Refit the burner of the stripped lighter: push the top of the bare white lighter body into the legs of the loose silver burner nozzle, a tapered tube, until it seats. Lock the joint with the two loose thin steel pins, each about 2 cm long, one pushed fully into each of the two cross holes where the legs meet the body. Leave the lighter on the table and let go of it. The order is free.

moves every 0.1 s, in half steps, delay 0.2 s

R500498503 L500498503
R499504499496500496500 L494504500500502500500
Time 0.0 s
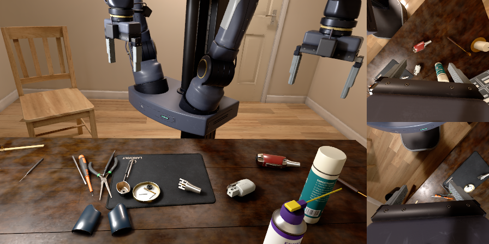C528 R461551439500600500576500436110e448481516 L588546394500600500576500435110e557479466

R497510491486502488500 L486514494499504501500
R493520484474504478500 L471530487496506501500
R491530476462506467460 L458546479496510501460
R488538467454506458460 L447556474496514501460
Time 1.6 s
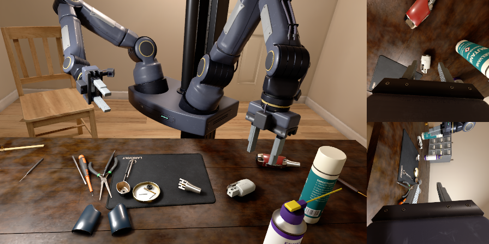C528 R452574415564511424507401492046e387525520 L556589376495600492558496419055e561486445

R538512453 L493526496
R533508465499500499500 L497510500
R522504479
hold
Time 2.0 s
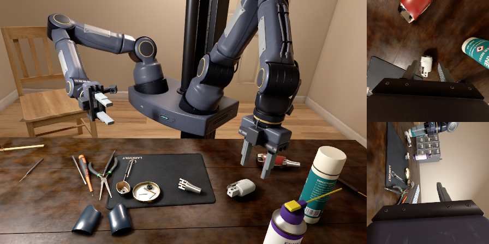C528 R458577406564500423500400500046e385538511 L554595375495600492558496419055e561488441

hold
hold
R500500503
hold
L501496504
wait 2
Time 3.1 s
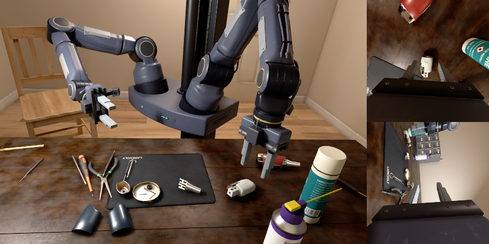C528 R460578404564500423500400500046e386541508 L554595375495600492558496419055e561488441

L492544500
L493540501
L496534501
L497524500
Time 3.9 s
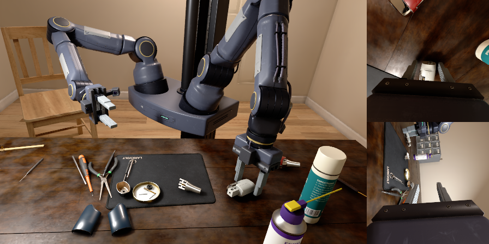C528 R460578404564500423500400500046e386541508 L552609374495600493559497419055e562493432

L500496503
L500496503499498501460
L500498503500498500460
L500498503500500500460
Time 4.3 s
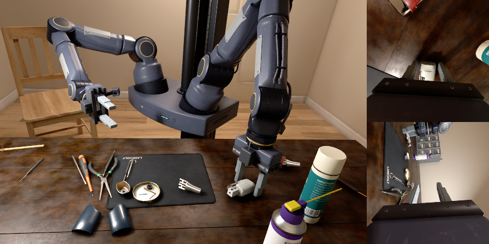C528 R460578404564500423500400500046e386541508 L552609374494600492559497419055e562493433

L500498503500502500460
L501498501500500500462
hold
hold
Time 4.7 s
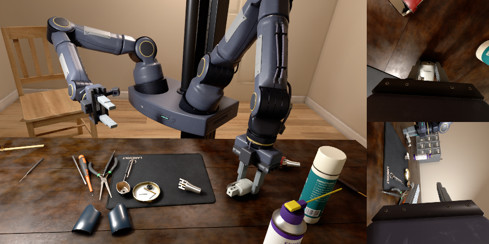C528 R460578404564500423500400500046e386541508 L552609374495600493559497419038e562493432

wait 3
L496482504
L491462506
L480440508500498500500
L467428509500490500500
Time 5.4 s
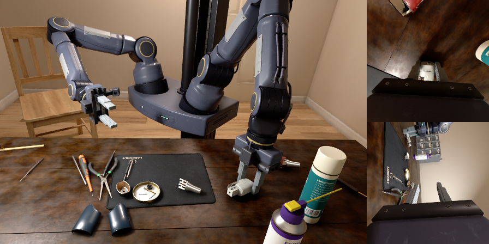C528 R460578404564500423500400500046e386541508 L552607374495600493559497420038e561492435

L440434513503472503500
L415446515504452504500
L398464518507438504500
L388472519510430504500
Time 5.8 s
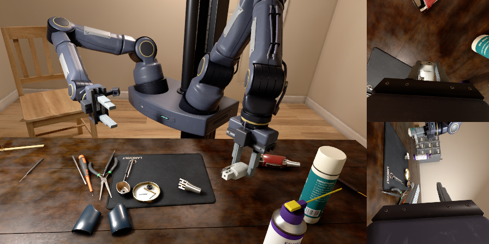C528 R460578404564500423500400500046e386541508 L545595376495600493567498426038e559488441

L385478519510428504500
L382478519507426504500
L387478518506426503500
L382476519508424503500
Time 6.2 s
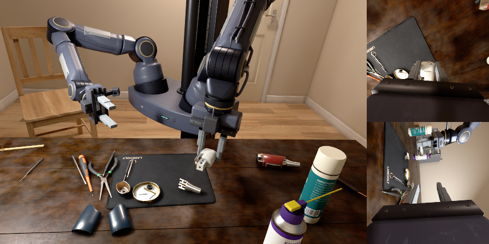C528 R460578404564500423500400500046e386541508 L522589380495600496594503465038e554487440

L382476519508426503500
L385476519508428503500e451512469
R501498501 L386478521507428502500
L391480525508434500500
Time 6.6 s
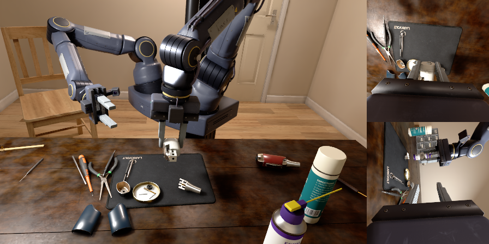C528 R460578404564500423500400500046e386541508 L495583384495600499597505523038e543488434

L396484545506450500500
L407488562503468500500
L421494576501486501500
L428498584
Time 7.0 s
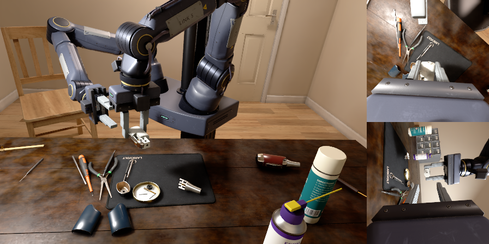C528 R460578404564500423500400500046e386541508 L472580391495600502580503560038e532489432

L438498577
L452498560
L467500543
L478500529
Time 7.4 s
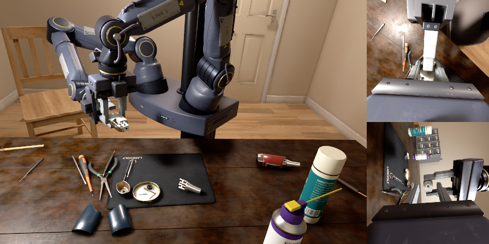C528 R460578404564500423500400500046e386541508 L458580406495600502577503563038e525489435

L490498515
hold
hold
hold
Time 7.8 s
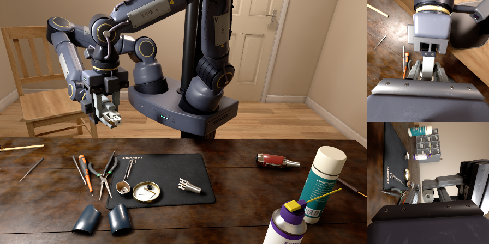C528 R460578404564500423500400500046e386541508 L453580411495600502577503563038e523488436

R501498501500500500460
R501498501500500500460
R501498501500500500460
hold
R501500501500500500460
R501500501500500500473
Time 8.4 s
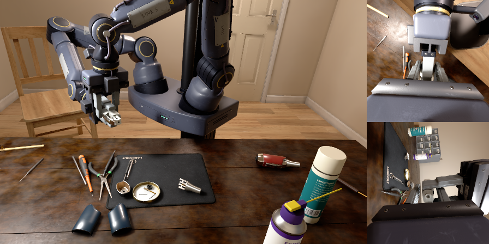C528 R460578404564500423500400500035e386541508 L453580411495600503577503563038e523488436

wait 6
R500498503
hold
hold
R501498501
hold
L501498501499498499517
hold
hold
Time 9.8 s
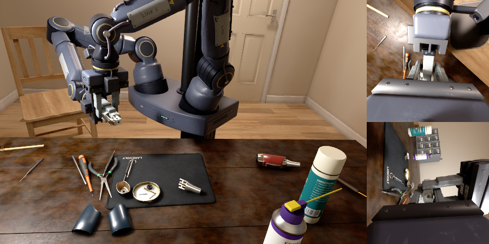C528 R460578404564500423499400500026e386541508 L453580411495600502577503563038e523488436

R501498501
hold
hold
hold
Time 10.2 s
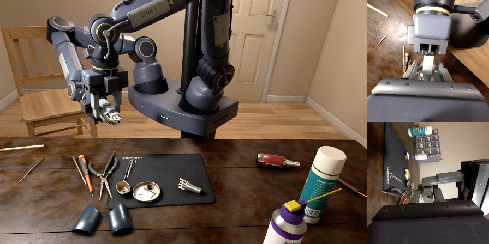C528 R460578404564500423500400500026e386541508 L453580411495600502577503564055e523488436

hold
L501476501
L504454499
L516446482
L532454464
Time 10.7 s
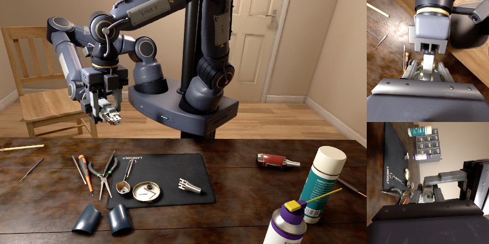C528 R460578404564500423499400500026e386541508 L454575411495600502577503564055e524488437

L552474442
L566494430500498500500
L581508428500492500500
L582516438500488500480e536504488
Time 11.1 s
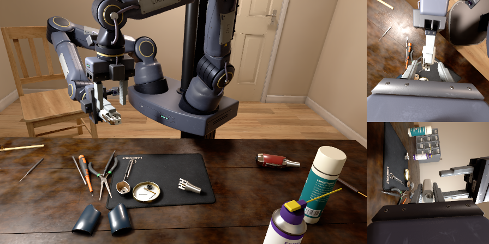C528 R460578404564500423500400500026e386541508 L463570400495600502576503564055e531487437

L587526446500482497500
L593534449499476496500
L591534454500474497500
L591534454500474497500
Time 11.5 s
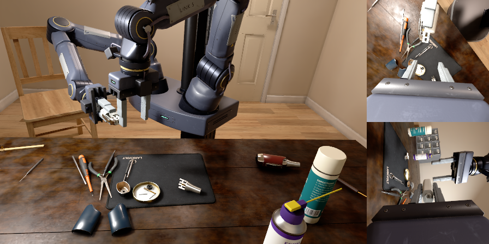C528 R460578404564500423500400500026e386540508 L481575388496600502568501574055e538487435

L594536454500474497500
L593534455499474496500
L591532454497474497500
L590536455497476497500
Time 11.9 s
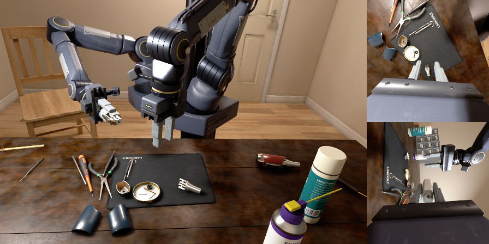C528 R460578404564500423500400500026e386541508 L500582378498600501553500585035e542488434

L583540459499478499500
L570546466500480497500
L544550480500488497500
L520554492499494499500
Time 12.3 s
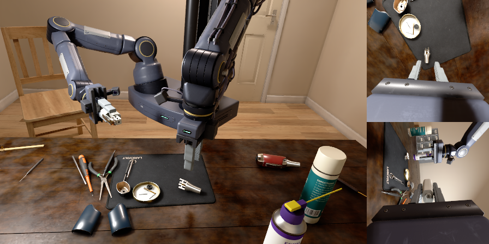C528 R460578404564500423500400500026e386541508 L518591369499600500538500592035e544491430

L504544499
L501530501
L500514503
hold
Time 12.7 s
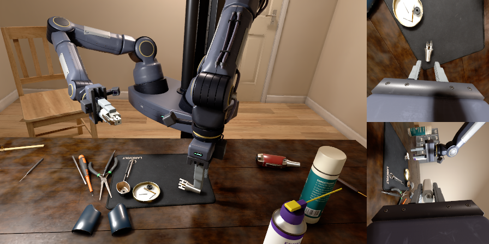C528 R460578404564500423500400500026e386541508 L520601367500600500536500593035e543494425

hold
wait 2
L497506503
L494514503
L493520504
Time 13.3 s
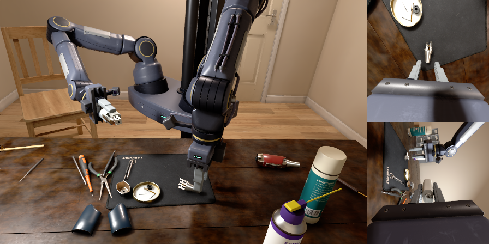C528 R460578404564500423500400500026e386541508 L520602367500600500536500593035e542494425

L493524504500498500500
L496522504
L497520503
L500512503
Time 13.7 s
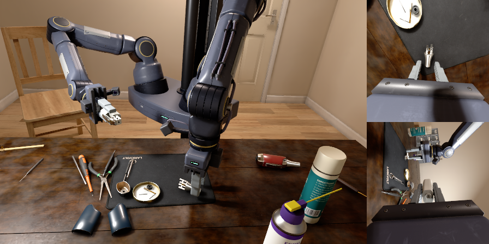C528 R460578404564500423500400500026e386541508 L519607368500600500535500594035e541496422

L501508501
hold
hold
L499500501499500499466
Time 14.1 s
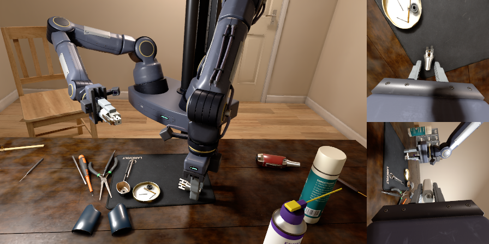C528 R460578404564500423500400500026e386541508 L519609368500600500535500594034e540497421

hold
hold
hold
L500500500
hold
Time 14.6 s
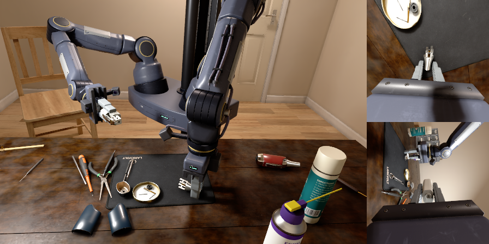C528 R460578404564500423500400500026e386541508 L519609368501600500535500594015e540497422

hold
hold
L501492501
L501480501
L500458503
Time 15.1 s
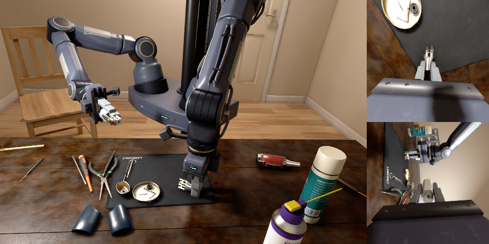C528 R460578404564500423500400500026e386541508 L519609368500600500535500594014e540497422

L497440503e518480524
L486430505496506499500
L472430508494514494500
L452440513492522491500
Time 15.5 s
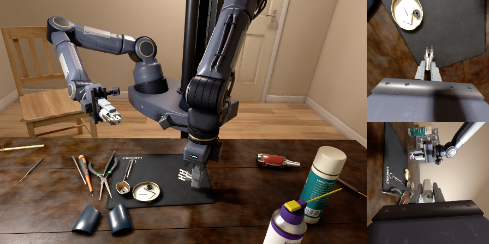C528 R460577404564500423500400500026e386540508 L518600368500600499535501594014e542494425

L437454516488526487500
L429462519486528486500
L428462520488530484500
L429462519489532483500
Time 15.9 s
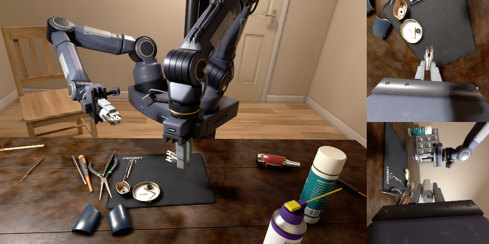C528 R460578404564500423500400500026e386541508 L508589370507599491550504587014e541490431

L429462519489530483500
L430464520489528483500
L429466524490526484500
L434474533493520487500
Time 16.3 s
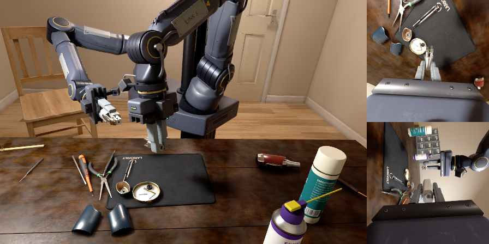C528 R460578404564500423500400500026e386541508 L491580374517596479570503571014e532488434

L440482544496512490500
L452492546499506496500
L465496542
L480500531
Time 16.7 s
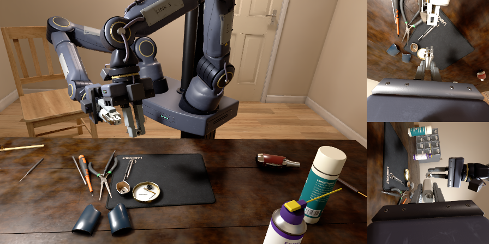C528 R460578404564500423499400500026e386540508 L478576382521594474577500564014e525488436

L486500520
hold
L499498504
hold
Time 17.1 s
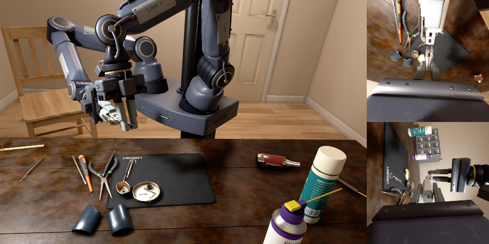C528 R460578404564500423500400500026e386540508 L474576386521594474577500564014e524487437

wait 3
L496498504503500497500
L496498507504498499500
L494498508
L497500506500500500500
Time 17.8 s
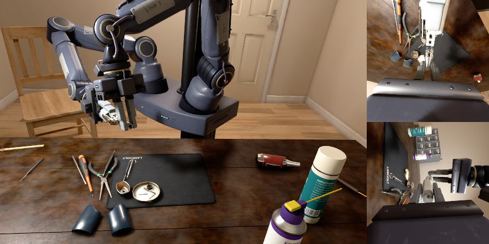C528 R460578404564500423500400500026e386540508 L474576387522594475577498564014e523488437

L499502504
L500504503501500501500
L501504501504500504500
L501506501508500506500
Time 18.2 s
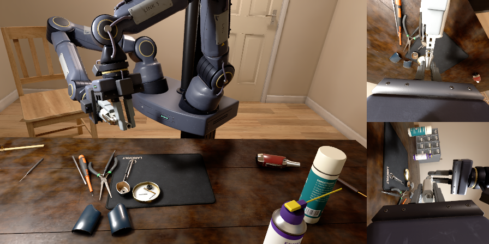C528 R460578404564500423500400500026e386540508 L473577388522594476577498564014e522488437

L500506503513500510500
L499506504514500512500
L498506507515500513500
L497506508514500512500
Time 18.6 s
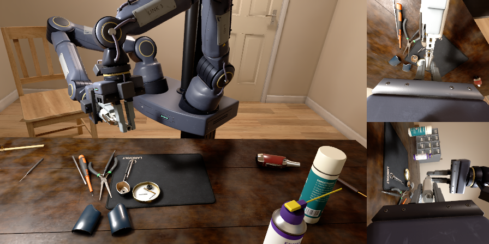C528 R460578404564500423500400500026e386540508 L473578388517597483577498564014e524488435

L494502508510500510500
L493500510507500507500
L494500511504498504500
L493500513
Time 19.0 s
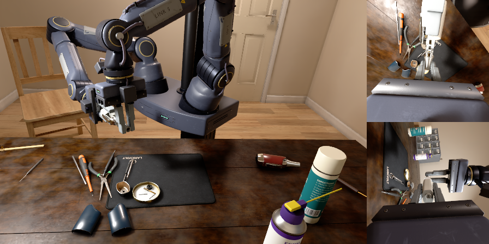C528 R460577404564500423499400500026e386540508 L472579390509599492577498564014e526489434

L493498513501500501500
L493498510
L494498508
L496498507
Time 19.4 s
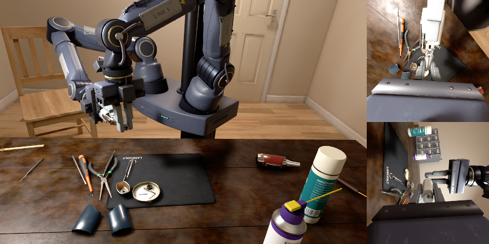C528 R460577404564500423499400500026e386541508 L470580392508599493577498564014e526489434

hold
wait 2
L497498506
L496498507
L496498510
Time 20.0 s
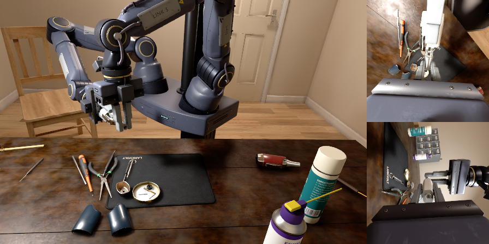C528 R460578404564500423499400500026e386540508 L470580392508599493577498564014e526489434

L496496510
L496496507
L500498503
L503498500
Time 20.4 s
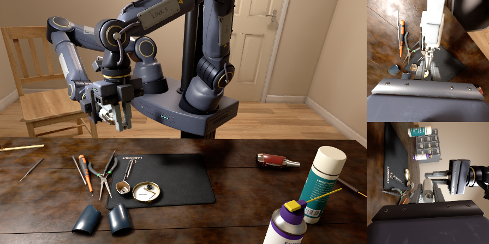C528 R459578405564499423499400500026e385540508 L469580393509599493577498564014e525489434

L504496499
hold
hold
hold
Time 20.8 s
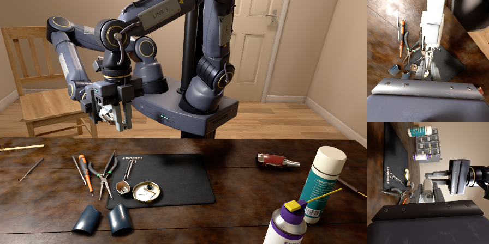C528 R460577404564500423499400500026e386540508 L470580392508599493577498564014e526489434

L501498501500500500513
hold
hold
hold
hold
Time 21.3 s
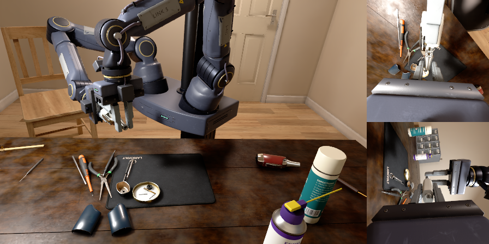C528 R460578404564500423500400500026e386541508 L470580392508599493577498564027e526489434

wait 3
L506480494
L513462485
L533466462500502500500
L549484444500506500500
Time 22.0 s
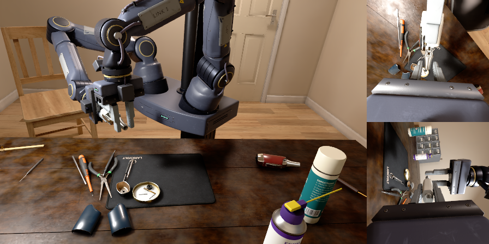C528 R460578404564500423500400500026e386540508 L470578392508599493577498564027e526489434

L546500444503524500500
L530508457506544500481
L513514471507560499500e509518472
L506516477506568497500e506520472
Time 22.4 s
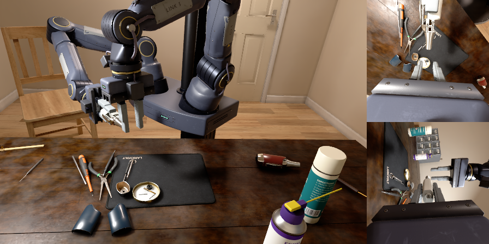C528 R460578404564500423500400500026e386540508 L479575381507600494584497554027e531489432

L503516480506572497500
L503516483506570500500
L505516482506572500500
L503516480506572500500
